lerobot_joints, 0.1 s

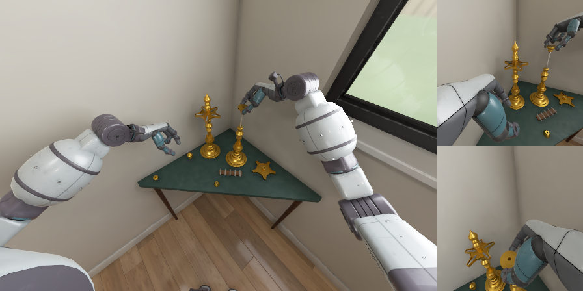R joints 52 27 -26 103 54 -73 45, 751 -50 398, -5 63 -78, 100 9 1, 27, tips 21 25 153, 22 89 154, 8 56 78. L joints 19 56 -11 124 61 -61 40, 567 247 293, -3 -47 -88, -100 8 -1, 26, tips 22 -26 153, 22 -90 155, 9 -55 92. Torso joints 547. Base. Head 6 48. Camera 135 8 805, 66 7 -74, 10 -100 0
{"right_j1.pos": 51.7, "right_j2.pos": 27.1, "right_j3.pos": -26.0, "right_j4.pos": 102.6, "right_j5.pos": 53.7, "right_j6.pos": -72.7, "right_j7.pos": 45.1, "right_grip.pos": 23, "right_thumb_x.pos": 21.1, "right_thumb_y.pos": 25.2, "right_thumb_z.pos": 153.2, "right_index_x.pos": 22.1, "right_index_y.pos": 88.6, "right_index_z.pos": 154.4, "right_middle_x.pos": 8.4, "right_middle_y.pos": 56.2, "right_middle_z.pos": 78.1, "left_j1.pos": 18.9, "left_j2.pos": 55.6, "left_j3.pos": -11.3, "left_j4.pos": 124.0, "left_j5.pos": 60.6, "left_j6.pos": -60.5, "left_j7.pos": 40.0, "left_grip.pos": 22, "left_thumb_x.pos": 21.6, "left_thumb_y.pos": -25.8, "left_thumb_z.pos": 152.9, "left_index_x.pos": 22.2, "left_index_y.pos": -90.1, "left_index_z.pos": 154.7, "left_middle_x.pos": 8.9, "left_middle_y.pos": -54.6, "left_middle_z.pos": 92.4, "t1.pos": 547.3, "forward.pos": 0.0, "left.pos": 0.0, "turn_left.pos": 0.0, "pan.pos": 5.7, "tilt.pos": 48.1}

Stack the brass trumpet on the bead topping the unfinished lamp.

{"right_j1.pos": 50.6, "right_j2.pos": 27.1, "right_j3.pos": -26.2, "right_j4.pos": 102.2, "right_j5.pos": 53.3, "right_j6.pos": -71.5, "right_j7.pos": 44.3, "right_grip.pos": 10, "right_thumb_x.pos": 23.3, "right_thumb_y.pos": 46.8, "right_thumb_z.pos": 149.0, "right_index_x.pos": 25.1, "right_index_y.pos": 67.7, "right_index_z.pos": 149.5, "right_middle_x.pos": 8.5, "right_middle_y.pos": 56.3, "right_middle_z.pos": 78.0, "left_j1.pos": 18.9, "left_j2.pos": 55.6, "left_j3.pos": -11.3, "left_j4.pos": 124.1, "left_j5.pos": 60.6, "left_j6.pos": -60.5, "left_j7.pos": 40.0, "left_grip.pos": 22, "left_thumb_x.pos": 21.5, "left_thumb_y.pos": -25.5, "left_thumb_z.pos": 152.9, "left_index_x.pos": 21.9, "left_index_y.pos": -90.1, "left_index_z.pos": 154.2, "left_middle_x.pos": 8.9, "left_middle_y.pos": -54.8, "left_middle_z.pos": 92.4, "t1.pos": 547.3, "forward.pos": 0.0, "left.pos": 0.0, "turn_left.pos": 0.0, "pan.pos": 5.6, "tilt.pos": 48.1}
